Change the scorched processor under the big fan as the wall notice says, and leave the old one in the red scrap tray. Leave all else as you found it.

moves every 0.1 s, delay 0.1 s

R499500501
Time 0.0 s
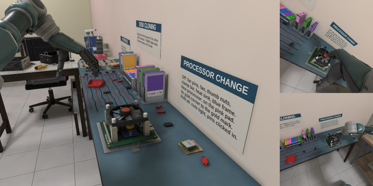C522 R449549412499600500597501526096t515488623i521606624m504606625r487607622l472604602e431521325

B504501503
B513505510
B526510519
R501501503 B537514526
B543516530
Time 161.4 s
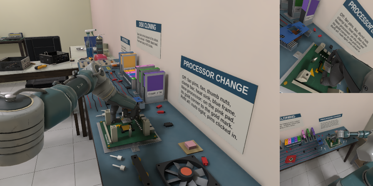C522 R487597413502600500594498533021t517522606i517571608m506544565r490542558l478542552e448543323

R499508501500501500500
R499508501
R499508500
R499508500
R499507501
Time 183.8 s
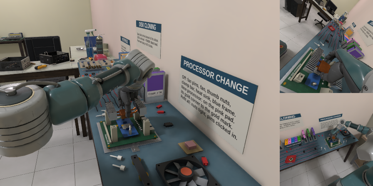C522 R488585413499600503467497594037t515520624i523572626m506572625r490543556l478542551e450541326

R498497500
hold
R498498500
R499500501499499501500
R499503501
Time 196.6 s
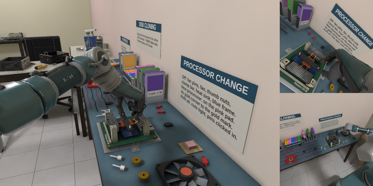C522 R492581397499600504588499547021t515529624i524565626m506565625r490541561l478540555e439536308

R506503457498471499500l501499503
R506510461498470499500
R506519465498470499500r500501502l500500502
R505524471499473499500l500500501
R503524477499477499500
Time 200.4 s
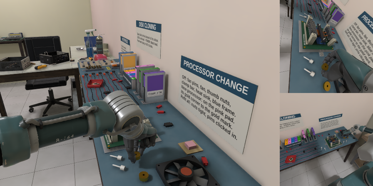C522 R497597371500600500534500594019t515529624i524563625m506563625r490540560l479540554e428538297

R492467534500476500500
R490469540500472500500
R489475544500470500500m499493498r499501499l500501499e530498533
R488484547500470500500
R487492549500470500500
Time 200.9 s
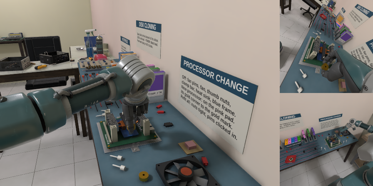C522 R493582388500600500491500600019t515529624i524563625m506563625r490541557l478541552e439538309

R487498551500470500500m500493497r500501499
R487500552500471500500
R487500550500472500500e524501554
R487500545500474500500e519498551
R490502536500479500500
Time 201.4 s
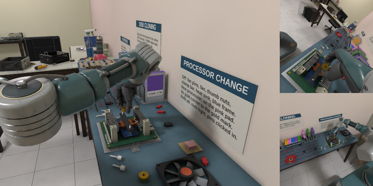C522 R487580414499600500442499582019t515529624i524563625m506563625r490542556l478542551e453539334

R492508526500485500500
R495512515500492499500
R497513506500497499500
R499509501
R499504500500500500500
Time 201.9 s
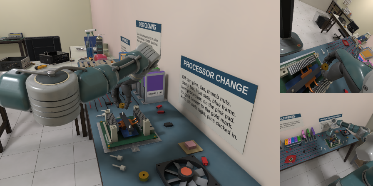C522 R484585425500600500425500566019t515529624i524563625m506563625r490542556l478542551e457541347

hold
hold
hold
R498502501
R498505501500500499500
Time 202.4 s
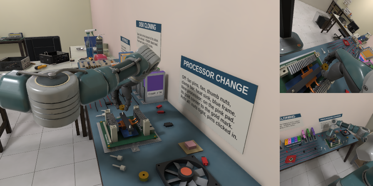C522 R484586425500600500425500566019t515529624i524563625m506563625r490542556l478542551e456541348

R498507501
R498507501
R498507501
R499506500
R499503500
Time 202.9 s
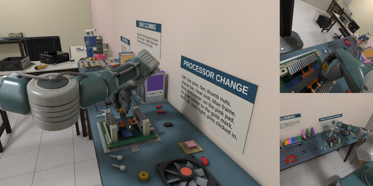C522 R483590426500600500425500566019t515529624i524563625m506563625r490542556l478542551e456543348

hold
hold
R499500500499506500500
R499500500500513500500
R498500500500521500500
R498500500500526499500e494500476
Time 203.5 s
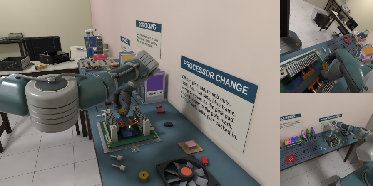C522 R484590425500600500430500572019t515529624i524563625m506563625r490542556l478542551e456544345

R498500500500528500500
R498500500501527500500
R499500500501518500500e495497484
hold
R499500501
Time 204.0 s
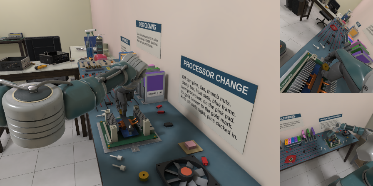C522 R483590425500600500466500594019t514529624i524562625m506563625r490542556l478542551e453543334

hold
Rt502513496i498494498m500494498r500501499
Rt501504499i499498499m500498499r500501500
Rt500499500i500501500m500501500r500499500
Rt500499500r500499500
Rt500499500i500502500m500502500
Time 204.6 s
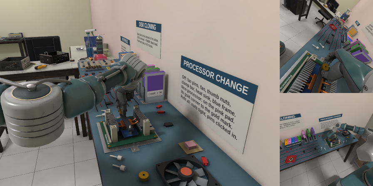C522 R483590425500600500467500594022t514527624i524564625m506564625r490542556l478542551e453542334

Rt500498500i500502500m500503500
Rt500495500i500507500m500506500r500500502l500499501
Rt501495500r500499504l500499504
Rt501497500r500499503l500499503
Rr500499506l501498503
R497499501m500501500l501498503
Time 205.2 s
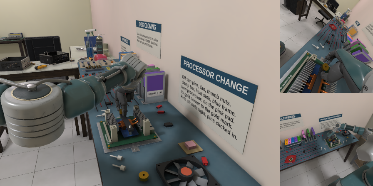C522 R483590425500600500467500594034t515522624i524571625m506571625r490541560l478540554e453543334

R490498505i499500500r500500504
R483497510r500500502
R483497515r500500502l500500502
R488498517
R496499519
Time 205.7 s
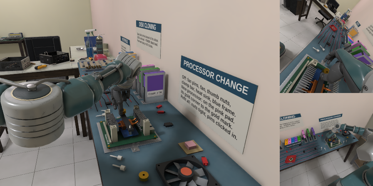C522 R479590428500600500467500595038t515518624i523571625m506572625r490540565l479538558e453542334

R503499518500500500500t498506500l500501501
R510499514t496506500
R515500508t492507499
R517500500t490503499
R515500493500500500500t492498500
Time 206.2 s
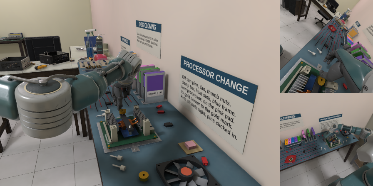C522 R480590436500600500467500595030t519527624i523571625m506572625r490540566l478539560e455543341

R509500487t495495500
R503500484t498494501
R494499485t502495501
R488499488t504495501e496498486
R484500494t506495501e497496489
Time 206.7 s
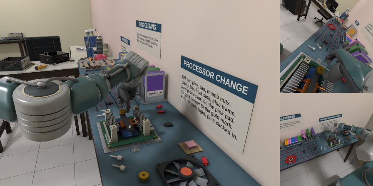C522 R485590430500600500468500595032t509525624i523571625m506572625r490540566l478539560e454543338

R482500501t508499501e498499494
R484500509t508501500e500502501
R487500514t506505500e502502506
R494500517t504507499
R502499518t501508499
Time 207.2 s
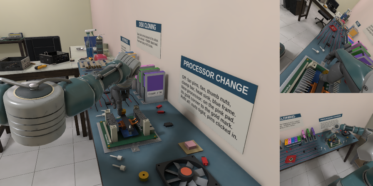C522 R478590430500600500468500595041t517516625i523571625m506572625r490540566l478539560e453543335

R509499514t498508499
R514499509t494506499
R516500501t492502500
R515500494t492498500
R510500487t493495501
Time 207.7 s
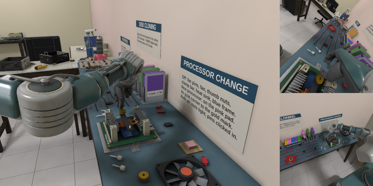C522 R482590436500600500468500595027t519529623i523571625m506572625r490540566l478539560e455543342

R504500484t495492501
R495500484t498489502
R489500487t501489502
R484500493t505491502
R482500501t507496501
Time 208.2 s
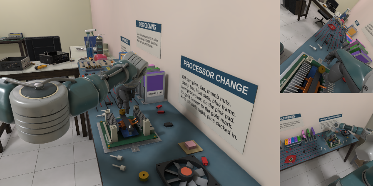C522 R484590429500600500468500595035t508521624i523571625m506572625r490540566l478539560e454543336

R484500509t507500500e500498500
R489500514t505503500
R495499516t504506500
R502500517t501509499
R509499514t498510499
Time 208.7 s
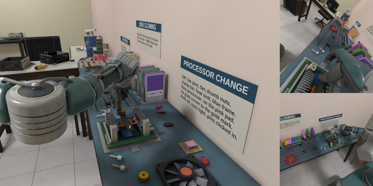C522 R477590432500600500468500595043t519514625i523571625m506572625r490540566l478539560e454543337

R514499509t494509499
R517500500t492505499
R516500493t491500500
R511500486t493497501
R504500483t495493501
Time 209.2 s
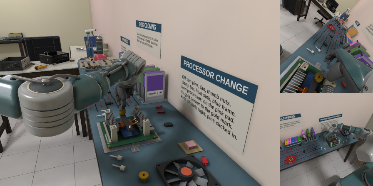C522 R483590435500600500467500595026t516530623i523571625m506572625r490540566l478539560e455543342

R496501483t498491501
R489501487t501490501
R484500493t505491502
R482499500t508496502e498498493
R484499508t509500501e500497499
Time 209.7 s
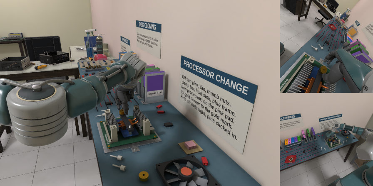C522 R482590428500600500468500595038t508518624i523571625m506572625r490540566l478539560e453543335

R488500513t507504500
R495500516t505507499
R502500517t502509499
R510499514t499509499
R516499509t495508499
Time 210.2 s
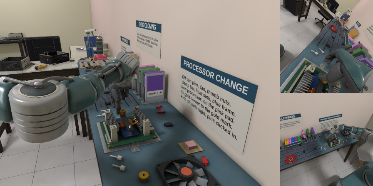C522 R478590433499600500468500595039t522517625i523571625m506572625r490540566l478539560e454543338

R522500503t493504500
R524501497t492499500
R518500486t493496500
R506499478t498496500
R492499475
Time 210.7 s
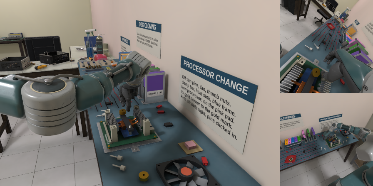C522 R487590434500600500468500595031t514525624i523571625m506572625r490540566l478539560e455543343

R484499479e493498476
R486499489t501499500
R494499497
hold
hold
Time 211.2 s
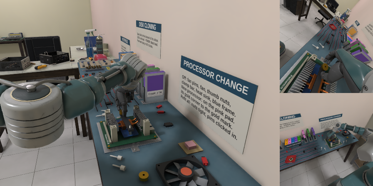C522 R483590425500600500468500595034t515523624i523571625m506572625r490540566l478539560e453543334

Rt500502500i500498500m500498500
Rt500507500i500493500m500492500
Rt501503500i500499500m500499500
Rt502516496i499493498m500493497r500500498l501500498
Rt500501500i500497500m500496500r499500500l501500500
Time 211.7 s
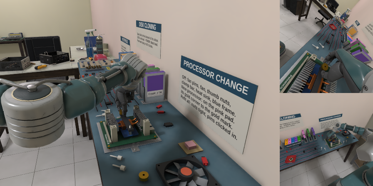C522 R484590425500600500468500595025t515527624i523567625m506567625r490540566l478539560e453543334

Rt500496501m500497501r500500501
Rt500509498i500497499m500497499r500501500l500499500
Rt503527491i499489496m500490495r500500497l500500498
R499500499500501500500t503531488i498487496m499488494
R498500500500508500500t502526490i498488496r500500497l501500497
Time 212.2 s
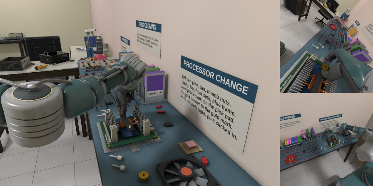C522 R484590425500600500468500595019t516531623i524565624m506564624r490541565l479539559e453543334

R498500501500517500500t502526489i498485495m500486494r500500497l501501497
R498500501500529500500t503527489
R498499501500538500500t504529488i498484495m500485494r500500497l500500498
R498499501500542500500t505531486i497484494m499484493l500500498
R498499501500540500500t506535483i496482493m499482492r500501497l500500498e496489489
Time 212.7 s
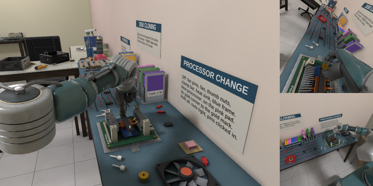C522 R483590425500600500504500600017t514532623i525564624m506564624r490540560l479540555e450541327

R498499501501526500500t506537481i496481493m499481491l500501498
Rt506536482i496482493r500501498
R499499501500502500500t506535483m500482492r500501498l500501499
Rt506533484i497483493m500483492l500501499
Rt506532485i498483494m500484493r499501499
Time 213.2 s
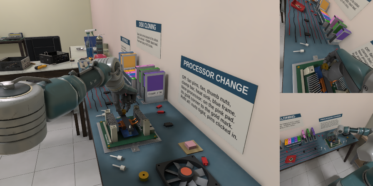C522 R483590425500600500541500591017t514532623i523564625m505564624r490541557l478541552e449538324

R499499501500501499500t505531486i498484494m499485493r499502499
R499499501500507499500t505530487i498485495m500486494
R498499501500514500500t504529487r500501500
R498499501500522500500t504528488i497486495
R498499501500526500500
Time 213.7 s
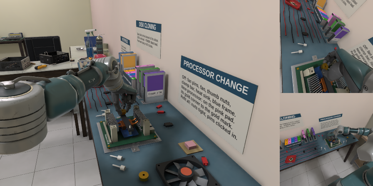C522 R483590425500600500550500587017t515532623i525564625m505564624r490543556l478542551e449538324

R499499501500519500500t505527489m500487494
hold
R499499501500502500500
hold
hold
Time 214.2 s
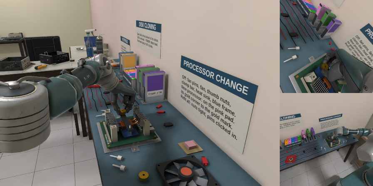C522 R483590425500600500570500572017t515532624i524564625m505564624r490543556l478542551e450539326

R498499501500506500500t504529488i497485495m500486494
R498499501500514500500
R498500501500522500500
R498500501500526500500e506500513
R498499501500519499500
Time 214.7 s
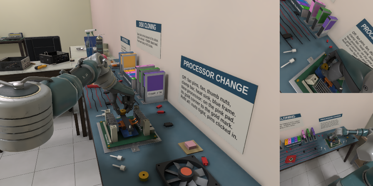C522 R483590425499600500581500558017t515532624i523564625m505564625r490543556l478542551e451540328

R498499501499509499500
hold
hold
R499500501500506500500
R499500501500514500500
